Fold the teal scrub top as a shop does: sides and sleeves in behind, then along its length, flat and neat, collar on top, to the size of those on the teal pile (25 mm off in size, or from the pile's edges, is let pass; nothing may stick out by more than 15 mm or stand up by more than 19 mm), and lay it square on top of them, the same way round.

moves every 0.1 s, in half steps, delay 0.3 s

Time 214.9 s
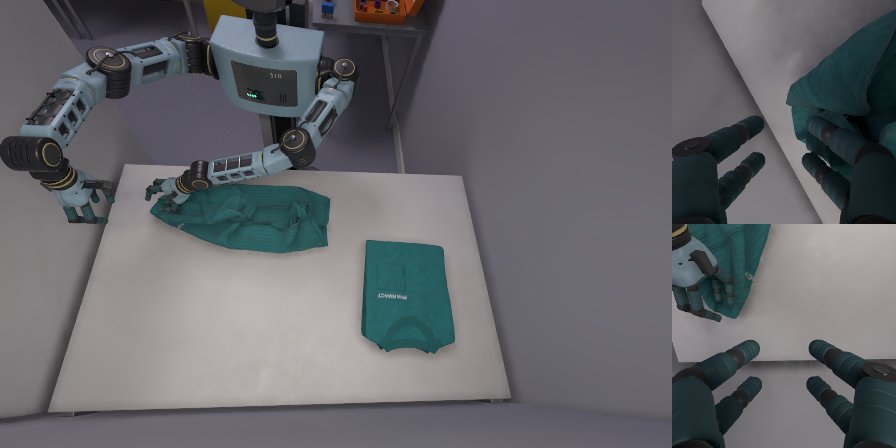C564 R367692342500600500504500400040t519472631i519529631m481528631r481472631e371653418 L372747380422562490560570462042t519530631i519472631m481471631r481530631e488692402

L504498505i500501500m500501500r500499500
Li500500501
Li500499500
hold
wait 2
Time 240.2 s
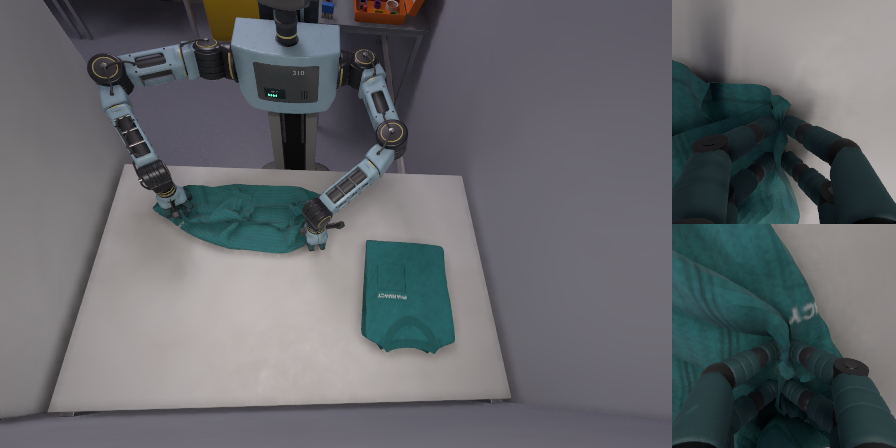C564 R388759378500600500412500453000t519492631i519508632m481506626r481489627e353677440 L504760355500600500523500403000t519504631i519488631m481487631r481503632e555684408

R499458498498476501500 L504458505500504500500
R499450498498472501500 L506452508500504500500
R498448496500470500500 L506448508500506500500
R496444495500468500500 L504444509
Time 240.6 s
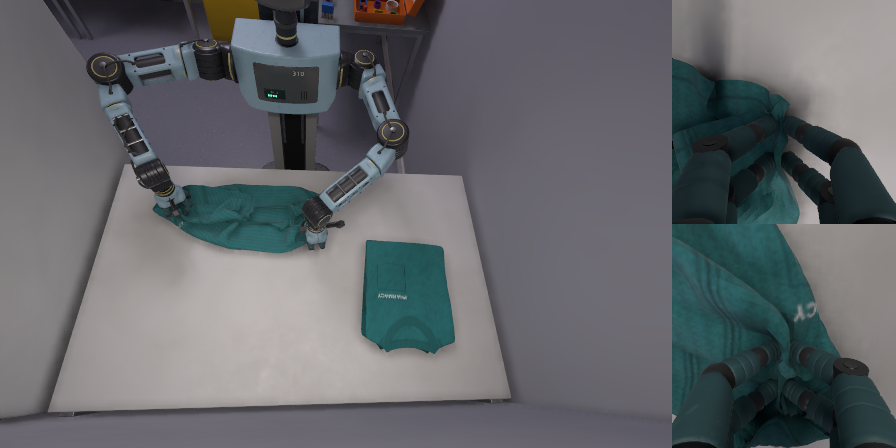C564 R388755377500600500417500445000t519492631i519508632m481506626r481489627e352676442 L504756355500600500522500402000t519504631i519488631m481487631r481503632e556682408

R495442494500466500500e501482502 L505440511500506500500
R493440494501462502500 L506438513500506500500
R492436493501462502500 L507436515500506500500
R490436491501460502500 L509434516500506500500e512464508
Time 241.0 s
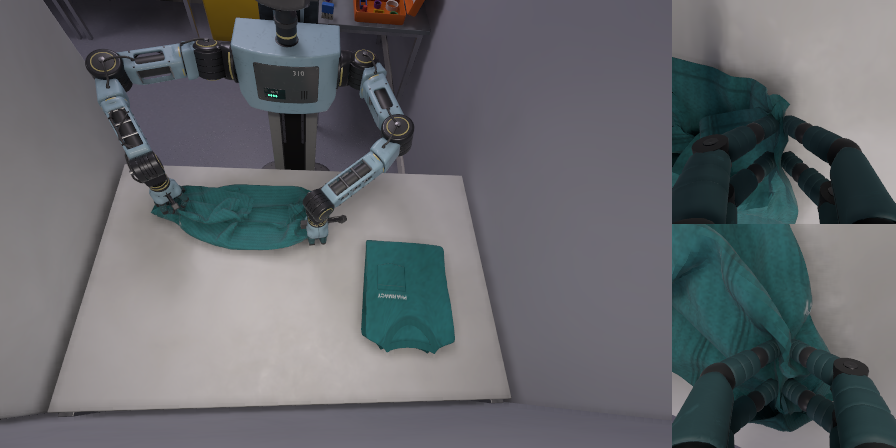C564 R387746376501600500428500431000t519492631i519508632m481506626r481489627e352675443 L504747356500600500519500402000t519504631i519488631m481487631r481503632e558678409

R486434489500460500500 L510434517500508500500
R484434488500460500500 L509434520500508500500
R484434488500460500500 L510434522500508500500
R481436487500460500500 L511434524500508500500
